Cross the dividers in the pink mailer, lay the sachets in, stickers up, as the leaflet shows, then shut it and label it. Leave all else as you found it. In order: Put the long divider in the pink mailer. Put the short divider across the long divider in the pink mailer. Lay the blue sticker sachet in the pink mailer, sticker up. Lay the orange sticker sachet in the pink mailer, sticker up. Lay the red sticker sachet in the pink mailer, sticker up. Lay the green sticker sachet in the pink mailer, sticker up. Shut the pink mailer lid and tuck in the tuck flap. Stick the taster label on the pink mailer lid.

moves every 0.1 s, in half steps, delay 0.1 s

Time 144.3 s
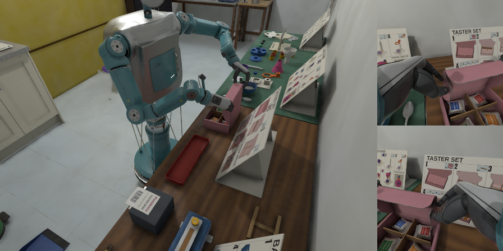C540 R539648460537576553585496447010t514529624i515565625m506544574e437647452 L563648507480576439407505537010t515471625i515436625m506457574e547609619

R505500503t503491499i500508500 L499500496t502508500i500493500
R507500504t503484499i500515500 L502500492t502515500i500485500
R510500502500492500500t502483500i500516500 L502500490500508500500t502517499i500484500
R512500503500482500500t501488500i501512500 L505500489500518500500t502513499i501487499
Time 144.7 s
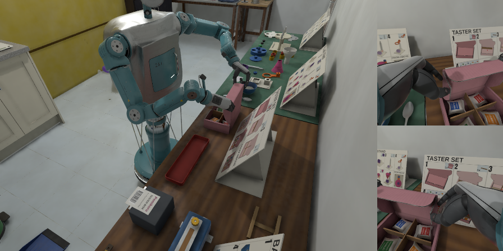C540 R540648460537576553585496447021t516522623i515572625m506544574e437647452 L564648507480576439407505537019t515477625i515430625m506457574e547609618

R514500501498472500500t498498501 L507500489502526500500i500498500
R514500501498466500500t498503501 L507500487502534499500i500503500
R514498503496464501500t498505501i501499500 L505498487502538499500t501500500
R513500505496462501500i500495500 L505498487503538497500t500498500i500503500
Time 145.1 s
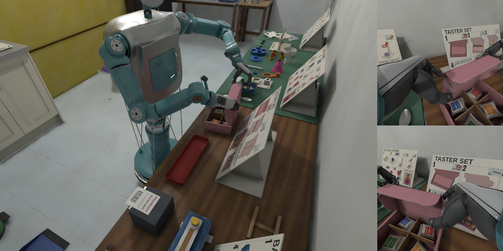C540 R542648461527577558593495463036t516513624i515584625m506543574e441643449 L564648505469577444415504553036t516490624i515420625m506457574e549606617

R510500509495462503500i500494500 L503498486505536495500t500497500
R508500510493462502500i499495500e533458477 L499500487505536495500t500496500
R506500510491462502500i499496500e531456477 L495500488506538493500t500495501
R506500510490462499500i500496500e534460486 L492498490506538491500t501494501
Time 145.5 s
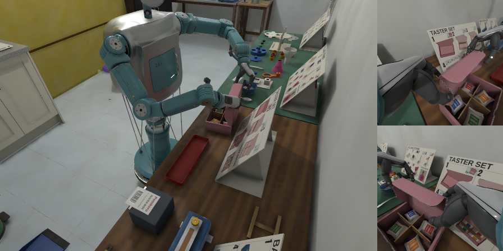C540 R544648462509580560599496490030t515517625i515579625m506543574e448635445 L564648502458580457432504573034t515489624i515423625m506457574e552603612

R504498509492472500500 L494498492505528495500t501494501
Rm500501501 L497498497502514499500t501494500
Ri500499500 Lt501494500
Ri500501500
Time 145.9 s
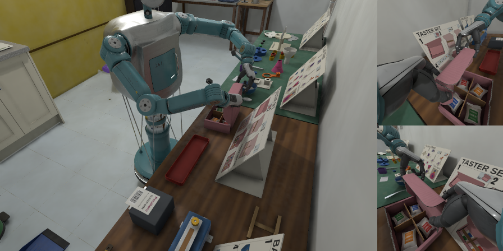C540 R544648463498583556599496510028t515517625i515576625m506543574e453630443 L563648501453583468448504586031t515485625i515423625m506457574e554603607

hold
Rm500500501 Lt500495499
R501500502498496500500 L499500498500504498500
R502500507494486499500 L498500493503514495500t500495499
